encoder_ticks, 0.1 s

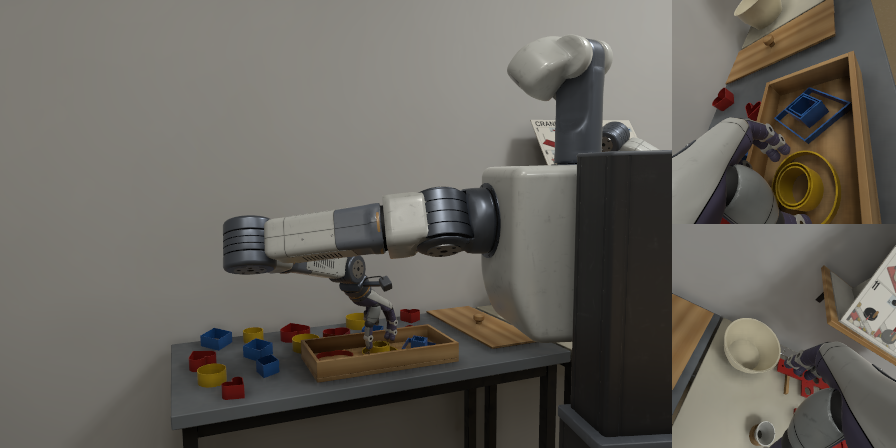R joints 76 55 -44 109 -115 99 -139, 556 -285 1141, 0 0 -100, 100 0 0, 96, tips 15 -12 123, 21 106 124, 4 106 125, -13 107 122, -28 104 102. L joints 61 78 -84 118 77 -37 -5, 451 277 855, 0 0 -100, -70 71 0, 66, tips 15 -6 125, 24 -87 126, 7 -87 126, -10 -40 62, -22 -40 56. Torso joints 687. Base. Camera -766 446 1281, 99 -5 -11, -6 -100 -3
2912,2668,1547,3288,735,3176,465,96,15,-12,123,21,106,124,4,106,125,-13,107,122,-28,104,102,2746,2935,1092,3393,2928,1631,1989,66,15,-6,125,24,-87,126,7,-87,126,-10,-40,62,-22,-40,56,687,0,0,2048

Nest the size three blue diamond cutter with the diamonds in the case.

2913,2668,1547,3288,735,3176,465,96,15,-12,123,21,106,124,4,106,125,-13,107,122,-28,104,102,2769,2963,1116,3403,2990,1598,1944,67,15,-6,125,24,-87,126,7,-88,126,-10,-40,64,-22,-40,58,687,0,0,2048
